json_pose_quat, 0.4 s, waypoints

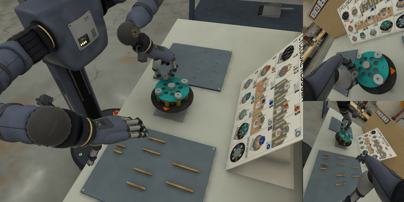R 540 -360 192, 0 0 -100, 34 94 0, 96, tips 15 -26 115, 21 119 115, 4 121 117, -12 121 113, -28 117 92. L 482 2 121, 0 0 -100, -70 -71 0, 17, tips 15 -30 124, 24 -62 125, 6 -61 125, -10 -42 56, -22 -42 51. Base. Camera 830 -571 707, -41 55 -73, 85 51 -9
{"right": {"position": [0.540, -0.360, 0.192], "rotation": [0.000, -0.173, -0.985, 0.000], "gripper": 0.096, "thumb": [0.015, -0.026, 0.115], "index": [0.021, 0.119, 0.115], "middle": [0.004, 0.121, 0.117], "ring": [-0.012, 0.121, 0.113], "little": [-0.028, 0.117, 0.092]}, "left": {"position": [0.482, 0.002, 0.121], "rotation": [0.002, -0.925, 0.381, 0.001], "gripper": 0.017, "thumb": [0.015, -0.030, 0.124], "index": [0.024, -0.062, 0.125], "middle": [0.006, -0.061, 0.125], "ring": [-0.010, -0.042, 0.056], "little": [-0.022, -0.042, 0.051]}, "base": [0.000, 0.000, 0.000]}

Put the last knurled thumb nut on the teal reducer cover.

{"right": {"position": [0.540, -0.359, 0.192], "middle": [0.004, 0.120, 0.117]}, "left": {"position": [0.481, 0.002, 0.117], "rotation": [0.002, -0.919, 0.393, 0.000], "gripper": 0.002, "thumb": [0.016, -0.042, 0.121], "index": [0.023, -0.056, 0.123], "middle": [0.006, -0.056, 0.123], "little": [-0.021, -0.041, 0.052]}}
